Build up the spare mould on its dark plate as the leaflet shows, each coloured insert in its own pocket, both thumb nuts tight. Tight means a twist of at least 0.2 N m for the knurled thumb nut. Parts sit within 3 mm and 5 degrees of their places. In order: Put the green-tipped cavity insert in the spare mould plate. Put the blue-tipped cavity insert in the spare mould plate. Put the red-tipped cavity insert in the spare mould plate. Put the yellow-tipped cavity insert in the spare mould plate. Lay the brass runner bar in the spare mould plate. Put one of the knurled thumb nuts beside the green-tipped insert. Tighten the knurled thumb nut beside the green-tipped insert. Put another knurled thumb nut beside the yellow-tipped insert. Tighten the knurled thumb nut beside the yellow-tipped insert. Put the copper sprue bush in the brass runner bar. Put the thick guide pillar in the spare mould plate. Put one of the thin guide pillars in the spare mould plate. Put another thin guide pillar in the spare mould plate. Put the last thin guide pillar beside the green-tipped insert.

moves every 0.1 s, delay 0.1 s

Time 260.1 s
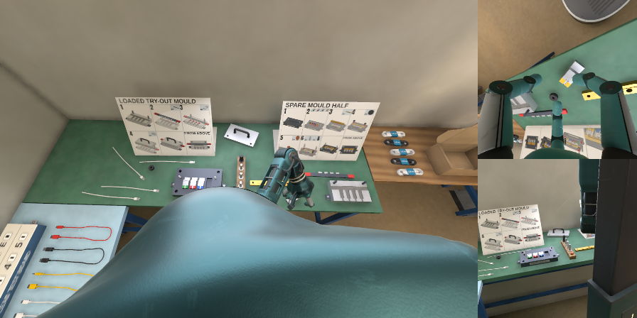C563 R567697305526596490453522586058t500462652i533519653m468518652e511642269

R501511501492504509500
R501506501492502509500
R501504501494501507500
R500502500496500505500
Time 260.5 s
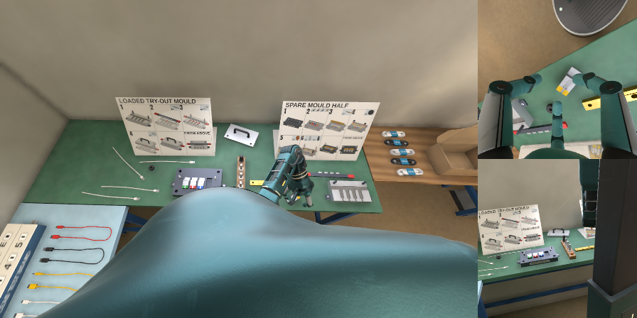C563 R566700305515597479454526585058t500462652i533519653m468518652e516638276

hold
hold
R500500500
hold
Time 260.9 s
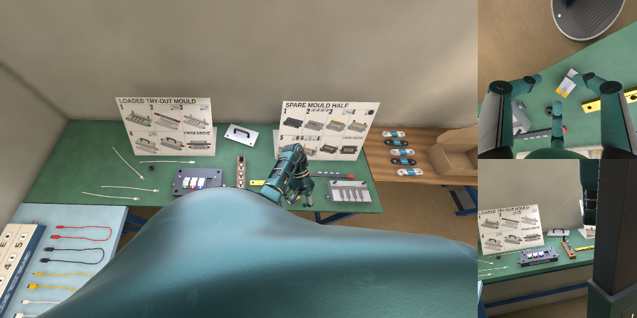C563 R567701305513597477454526585058t500462652i533519653m468518652e518638278

hold
R501508501500501500500
R502516501
R501517500
R500512500t500502500i497499500m502499500
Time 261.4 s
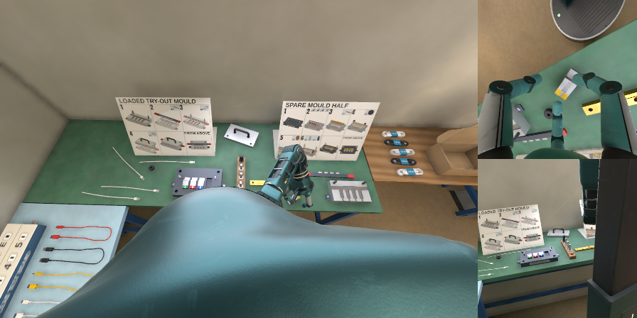C563 R567705305512597477454526585058t500462652i533519653m468518652e519636279

R500507500t500508500i493496500m507496500
R500504501500500500500t500511500i489494500m510494500
Rt500511500i490494500m510494500
Rt500503499i495497498m506496498
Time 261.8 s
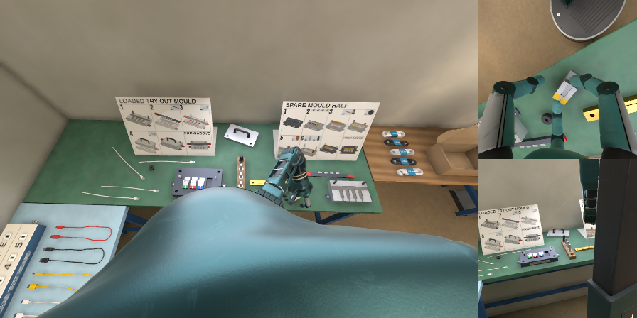C563 R567707306512597477454526585043t500471652i526515653m473516653e520636281

Rt500508495i484491492m517490491
Rt500516491i473484484m529484483
Rt500518491i470483482m531482481
Rt500511495
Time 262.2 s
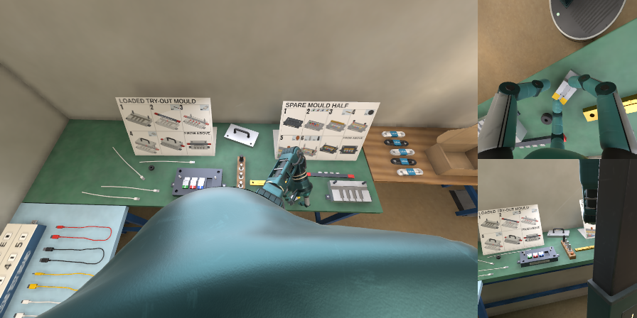C563 R567707306512597477454526585032t500485646i525515651m475515652e519636280

Rt500502499m530483482
hold
R501498499
R500495499
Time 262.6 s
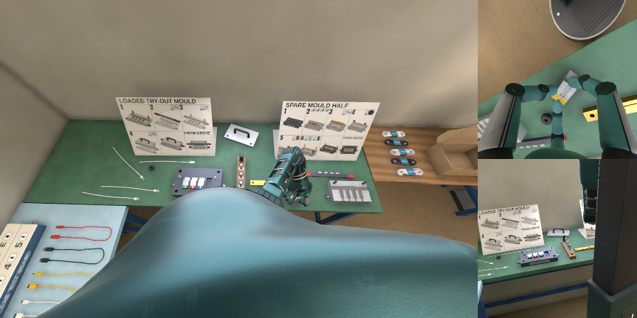C563 R567707305512597477454526585028t500491643i525514651m475515652e519636280

R500491500
R500488500
R500488500
R500489500
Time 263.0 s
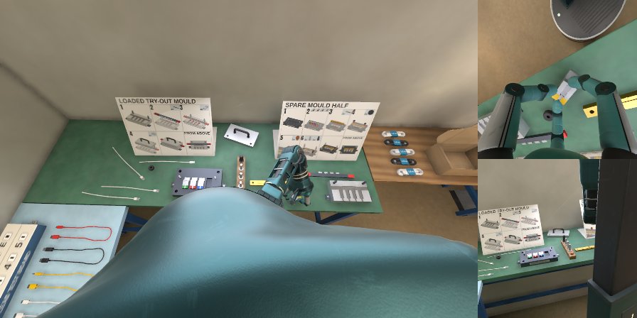C563 R567703305512597477454526585028t500491643i525514651m475515652e518637279

R500492500
hold
R500498500
hold
hold
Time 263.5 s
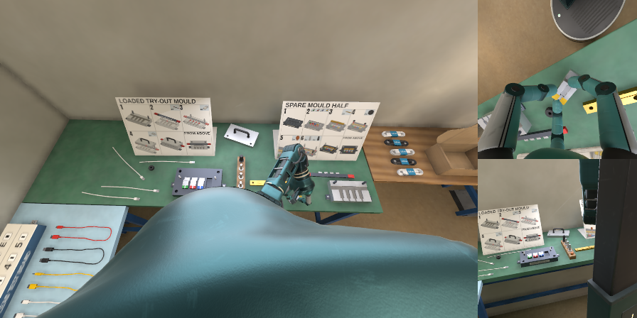C563 R567701305512597477454526585028t500491643i525514651m475515652e518637278

hold
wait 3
R499497500503500497500
R498495499506500493500
R497492498510500490500
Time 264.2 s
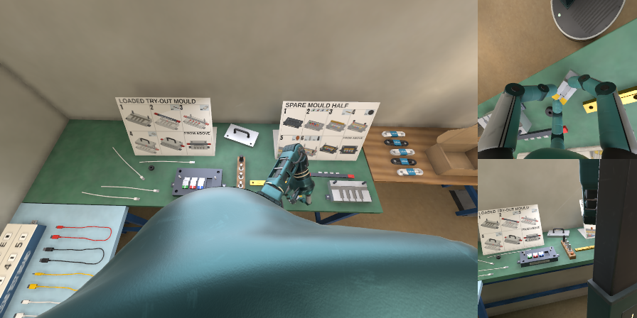C563 R567701305517597481455525586028t500491643i525514651m475515652e516639275

R497489498513500487500
R496487499514501486500
R494487500515501487500
R491487501515502489500
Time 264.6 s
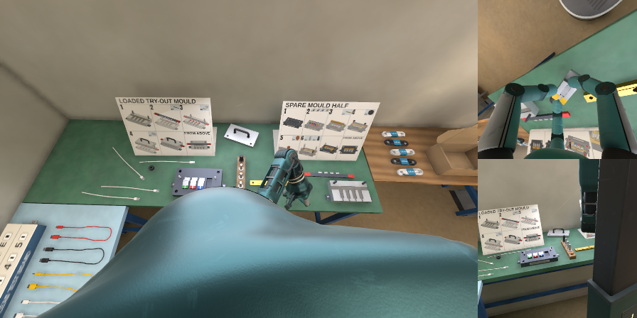C563 R566696306534594499460515590028t500491643i525514651m475515652e508644264

R487487502516503490500
R484488503518504492500
R482490504518505494500
R480491505518506498500
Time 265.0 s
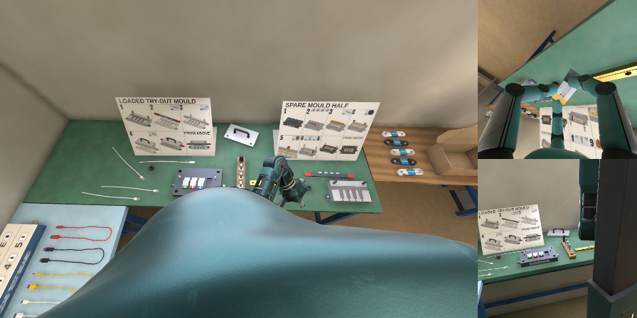C563 R561691307545588517465500594028t500491643i525514651m475515652e501646253

R478492506518506502500
R479494506519505503500
R480496505519505503500
R479496505518506505500
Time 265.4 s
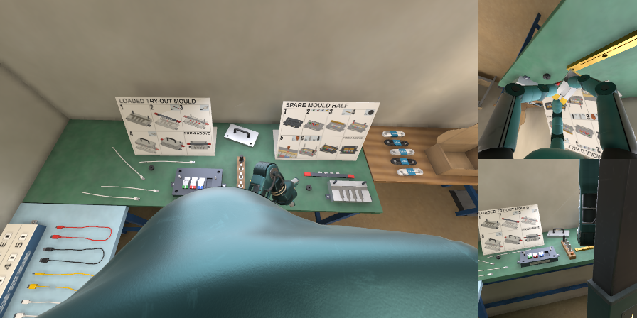C563 R553689310546581535473475593028t500491643i525514651m475515652e497646244

R478496505517506507500
R478497506517506509500
R478499506516506511500
R478499506515506512500
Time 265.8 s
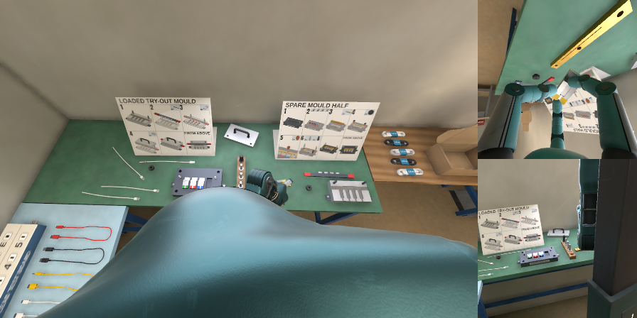C563 R544687313542576550485451586028t500491643i525514651m475515652e495646237

R478499506515506512500
R478498506514506513500
R478498505512506514500
R478499505510507516500
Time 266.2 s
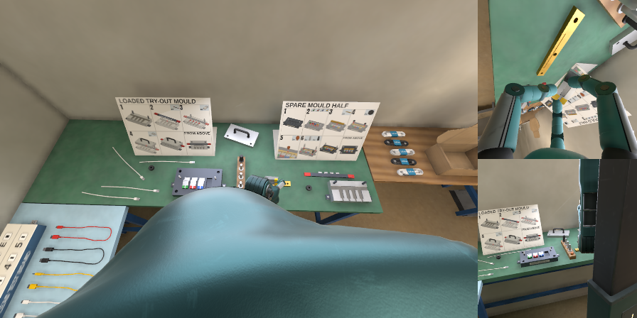C563 R534687316534571561503434575028t500491643i525514651m475515652e493645232

R477499505509508516500
R477499505508508517500
R476499505506507517500
R477498505504508518500
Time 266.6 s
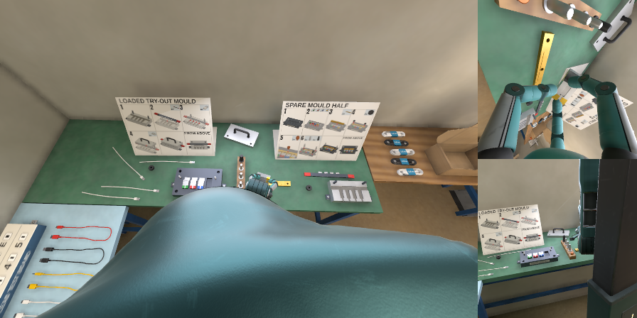C563 R525687318526570566527429565028t500491643i525514651m475515652e492645230

R476498504502508518500
R477498504500509518500
R477499504499509518500
R477499504498509518500
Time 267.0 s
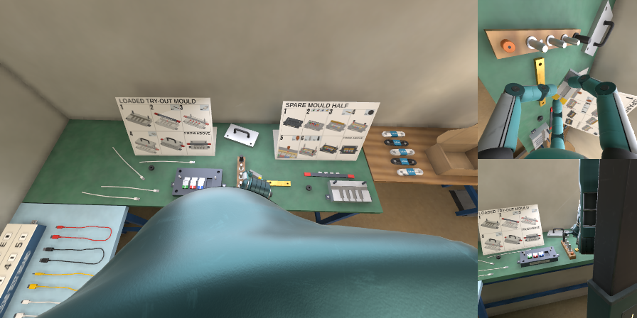C563 R514686320515575565555439558028t500491643i525514651m475515652e493645232

R477499503497508517500
R477498503496508517500
R477499503496509517500
R477499503496510517500
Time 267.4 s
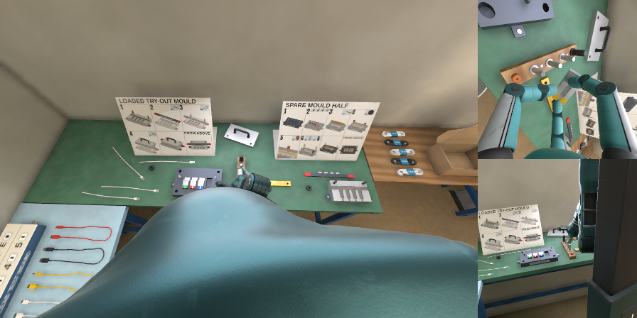C563 R505686321505580560572456553028t500491643i525514651m475515652e495646235

R477499502496510517500
R477498501495509517500
R477499501493508516500
R478499501490508514500
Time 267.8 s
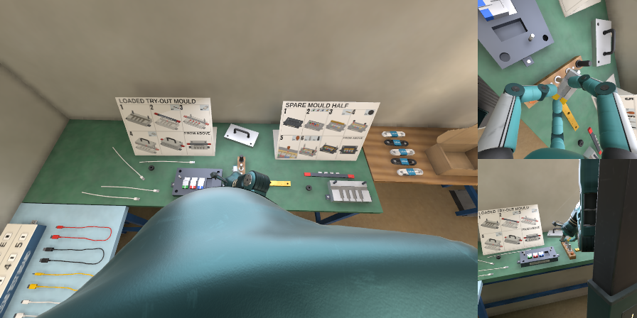C563 R495686322493584554587478544028t500491643i525514651m475515652e496646237

R479499502488508513500
R479499502487508512500
R478499502487509511500
R477499501486509510500
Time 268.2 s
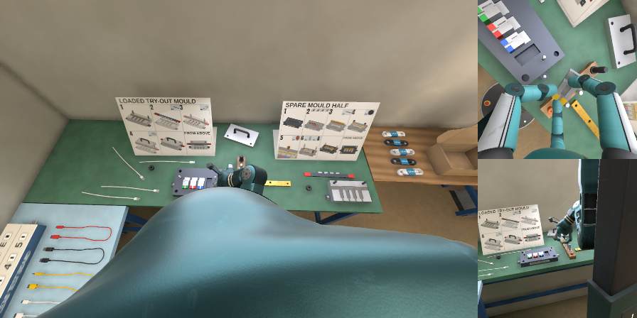C563 R485686322483591538594504533028t500491643i525514651m475515652e497646243

R477499501485509509500
R477500501484508507500
R476502501483508506500
R473503502483509504500
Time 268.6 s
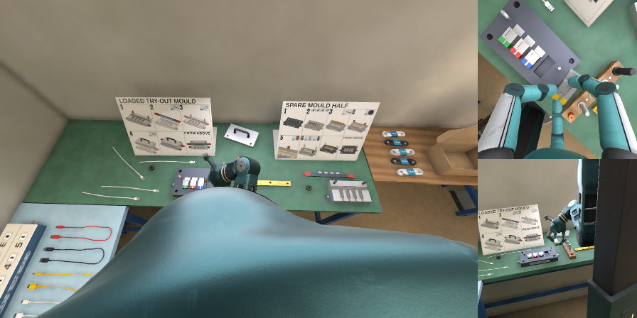C563 R475687322476595519596520519028t500491643i525514651m475515652e498646250

R471505502484510503500
R472510501487510502500
R477515500490509501500
R487517500494506500500
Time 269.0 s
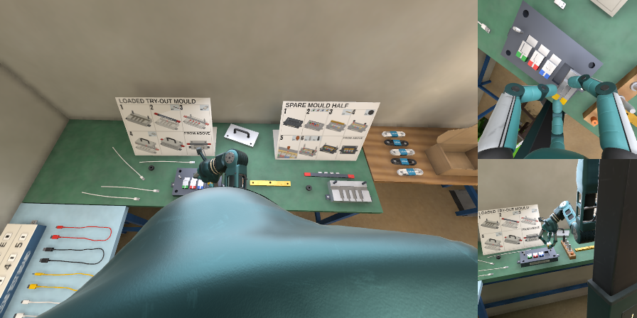C563 R465690322475597504597525503028t500491643i525514651m475515652e497646255

R495515501498504501500
R500511500
R501506500
R501503500
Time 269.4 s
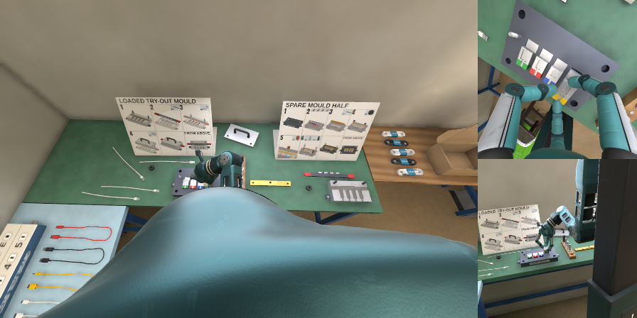C563 R462696322474597501597526497028t500491643i525514651m475515652e497646255

R500501500
hold
hold
hold
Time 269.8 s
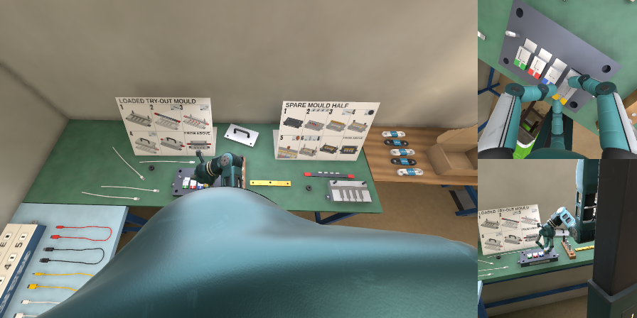C563 R462697323474597502597526497028t500491643i525514651m475515652e497646255

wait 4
R500501500
R501502500500500499500
R501503500
R501503499
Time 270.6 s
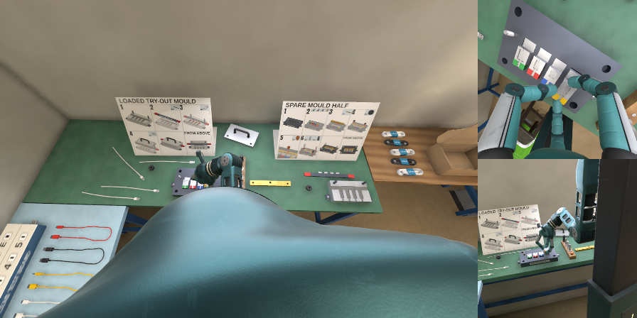C563 R462698323475597502597525497028t500491643i525514651m475515652e497646255

R500504499
R500503499
R500502500
R501501500
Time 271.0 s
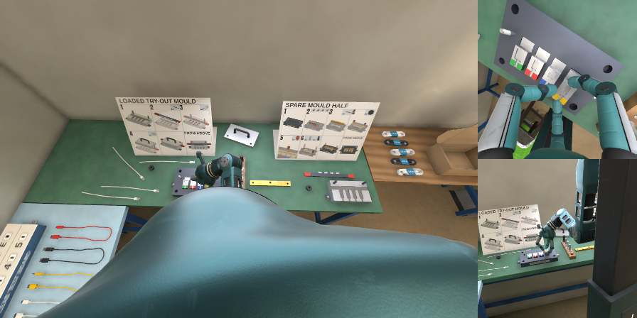C563 R462699322475597502597525497028t500491643i525514651m475515652e497646255

R501502500
R500503500
R500504500
R500505500
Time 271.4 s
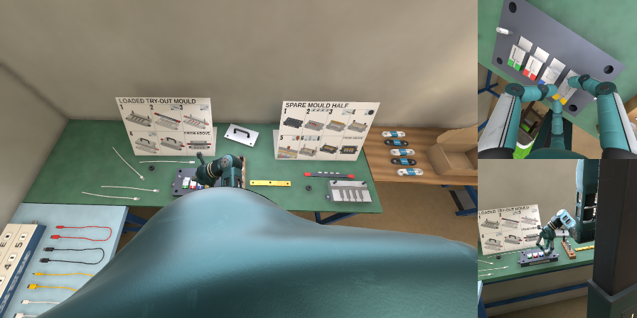C563 R463701322475597502597525497028t500491643i525514651m475515652e497646255

R500505500
R500505500
R500505500
R501505500
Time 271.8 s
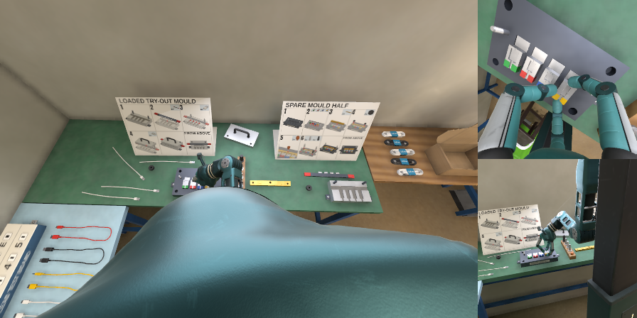C563 R463703322475597502597525497028t500491643i525514651m475515651e497646255

R501504500
hold
hold
hold
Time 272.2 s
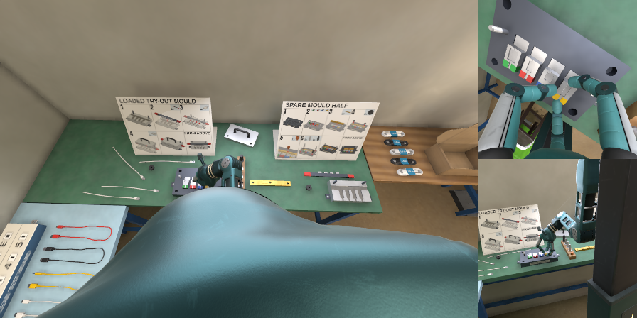C563 R463704323475597502597525497028t500491643i525515651m475514651e497646256

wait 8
R500503500t500498501i473484485m527484485
Rt500490505i483490493m517490493
R500502500t500480508i498499499m502499499
Rt500479507i504502501m496502501
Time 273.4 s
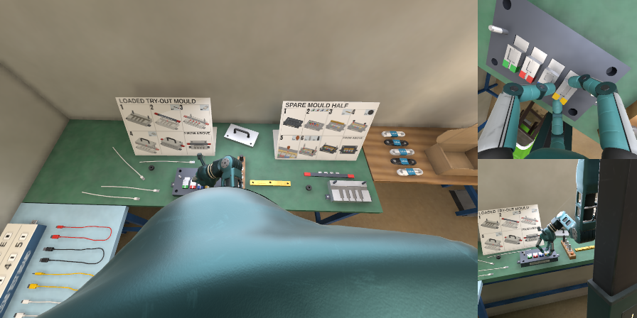C563 R462703323475597502597525497040t500476650i527515652m474515651e497646256

Rt500486504i504502501m495503501
Ri504502501
R501499499t500498501m496502502
R501495499499500499500t500501501i500500501
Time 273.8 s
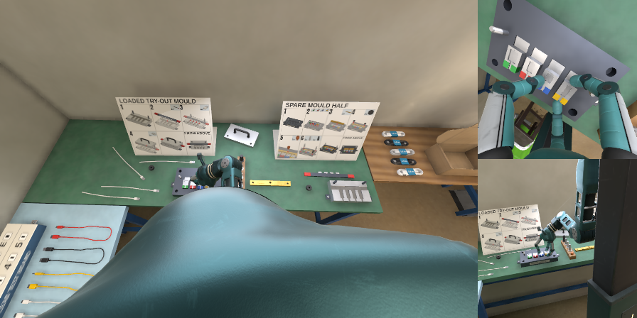C563 R462703323475597502597525497050t500467652i529517652m472516652e497646256

R502485500499501498500t500504500i497498500m498501501
R504475500500503497500t500505500
R514471500501507494500t500505500i496497500
R525471500503510492500t500501500i499499500m502499500
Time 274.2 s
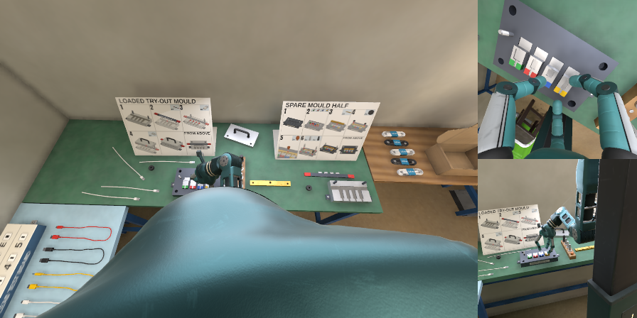C563 R467693323482598504598519491045t500472652i526515652m470517653e497646254

R535477501505512490500t500507498i491495497m512493497
R540485501507514490500t500501500i498499500m502499500
R542492501509515492500m504498500
R542495501510516494500t500506498i493496497m507496497
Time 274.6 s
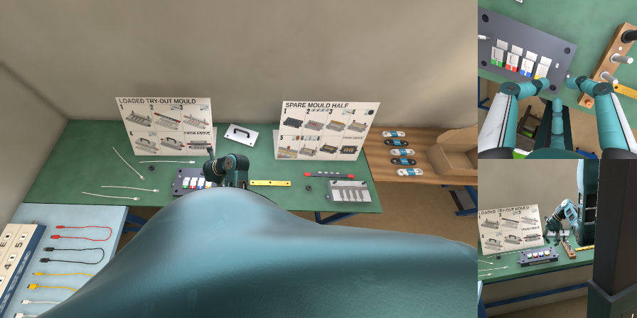C563 R481687323494599515596510475037t500474652i522513652m475514652e498646246

R543497501510516497500t500499500i501501500m502499500
R544499501509517499500i502501501
R546500502506518500500
R547500503503519499500
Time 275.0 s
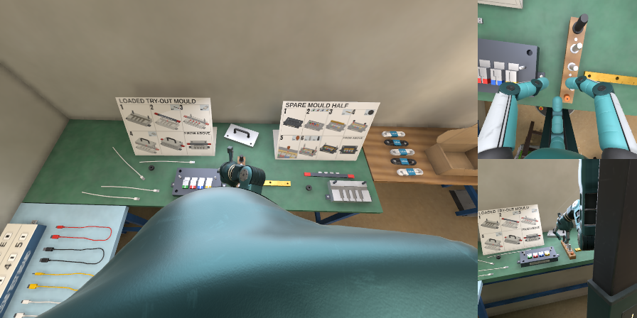C563 R499686324501596527588512454035t500474652i522513652m478513652e496646239

R545500504500519496500
R542501503496518493500
R537501503494516491500
R533501503494515489500
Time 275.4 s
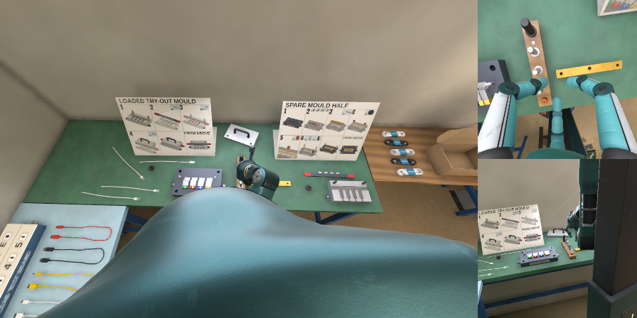C563 R517687325514597522574504433036t500473652i523513652m477513652e496646242

R530503503494514486500
R528505502494512485500
R527506503495511484500
R527508503496511484500
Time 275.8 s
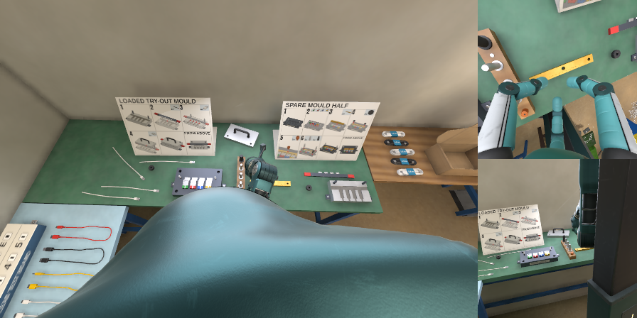C563 R531689326539592508558482420036t500473652i523513652m477513652e498646246

R526514502497511483500
R525519502498510484500
R520524501499508486500
R514527501501506488500
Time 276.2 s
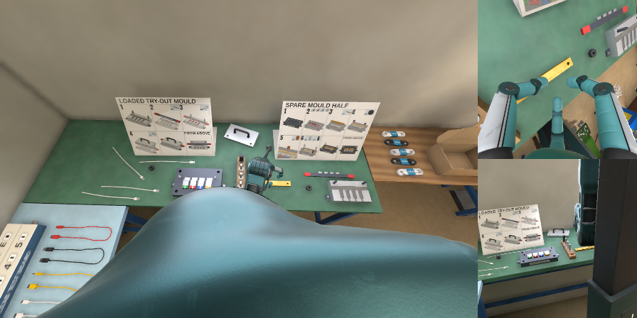C563 R541695326556583499543471415036t500473652i523513652m477513652e499646248

R506524500501504492500
R502519499501502496500
R500512500501501499500
R499508499
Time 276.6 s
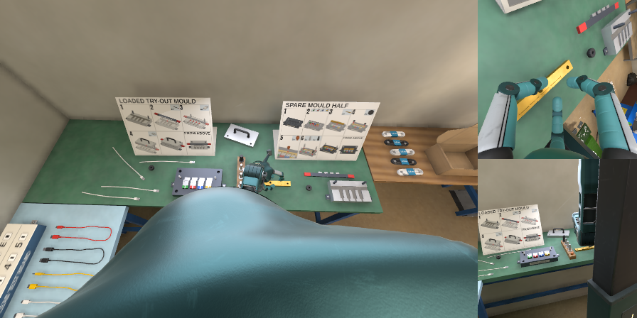C563 R543703326562578498537468413036t500473652i523513652m477513652e499646248

R499504500
hold
R500501500
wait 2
R496507500
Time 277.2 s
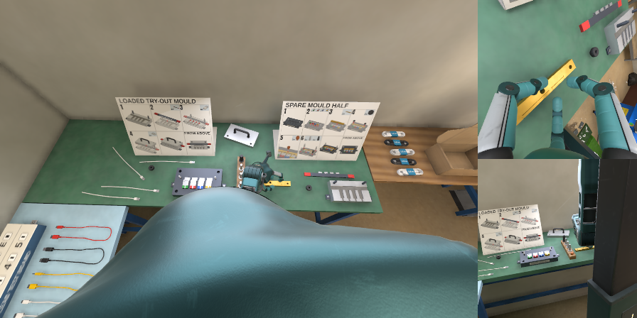C563 R543704326562579498537469412036t500473652i523513652m477513652e499646248

R493513501
R494514502
R498511501t500502500i498499500m502499500
R500507500t500507500i493496500m506496500
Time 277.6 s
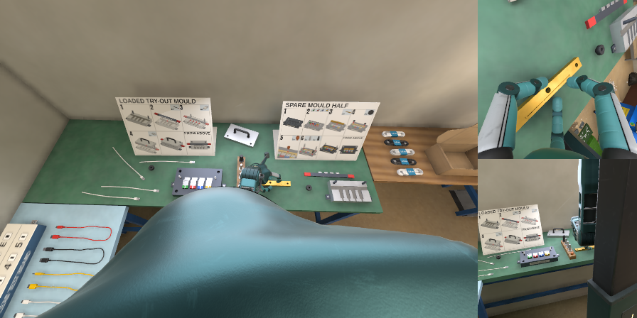C563 R541710327562578498537469413036t500474652i523513652m478513652e499646249

R500504500t500511500i490494500m510494500
Rt500503501i498499500m502499500
Rt500504497i492496495m509495495
R501503499t500514491i482490487m521488486
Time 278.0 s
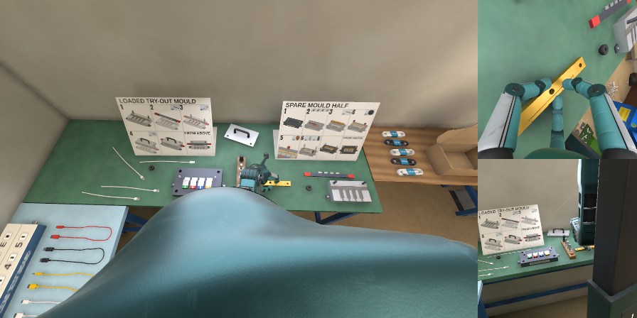C563 R541710327562578498537469412024t500479653i516509652m481511653e499646249

Rt500523486i473484479m531482477
R500502499i480489485m529483479
Rt500523488i491495494m530483479
Ri500500503
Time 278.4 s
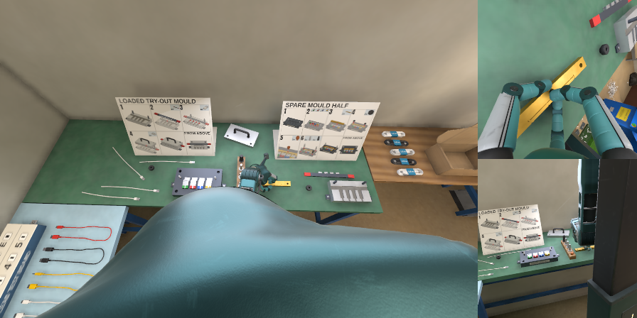C563 R541711327562578498537469412016t500481650i491495634m483510651e499646249

hold
R500499499
R500496499
R500492500t500520489i502501501m527484482
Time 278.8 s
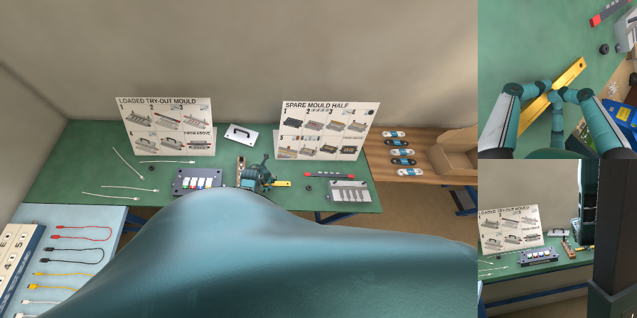C563 R540710326562579498537469413015t500481651i492496637m483510651e499646249

R500487501t500517492i506503504m523487486
R500486501t500519490i503502502m526485484
R499487500t500522489i499499499m529484481
R499491500t500523488i495497496m530483479
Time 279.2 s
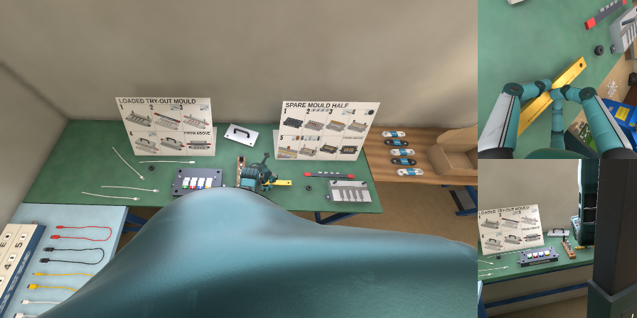C563 R541706327562579498537469413013t500481651i496497639m483510651e498646248

R500494500
Ri498499498
Ri500500501
R499499500
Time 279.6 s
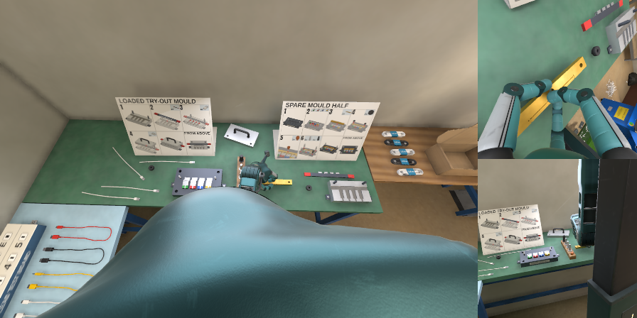C563 R541705327562579498537469413016t500481651i492495636m483510651e498646248

hold
R499498500
R500495500
R500489500
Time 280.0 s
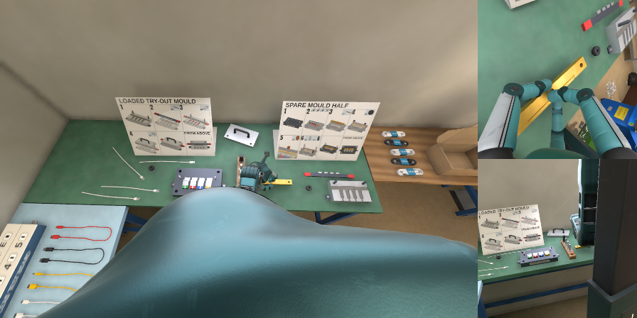C563 R540704327562579498537469413015t500481651i492496638m483510651e498646248

R500480500501500502500
R500472499502501503500
R500463499504502505500
R500457499507504507500
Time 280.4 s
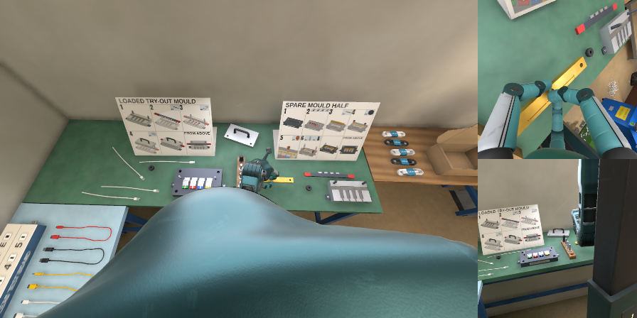C563 R540692327557582500537475411015t500481651i492496638m483510651e498646247

R500454500509506510500
R499455500511507512500
R496456500511506514500
R492458500510505516500i499500499
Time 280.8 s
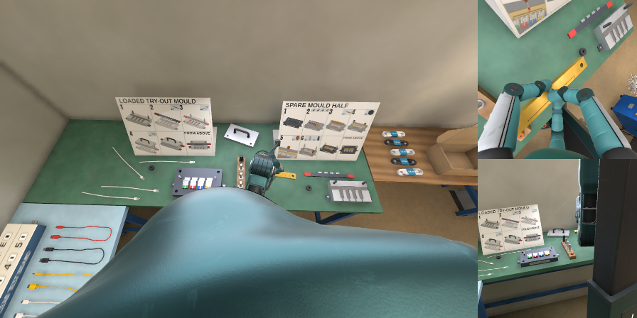C563 R539676327545589508533492406015t500481651i492496638m483510651e499646247

R487460500509503517500
R482463500508502518500
R474465501507501518500
R467467501507500518500
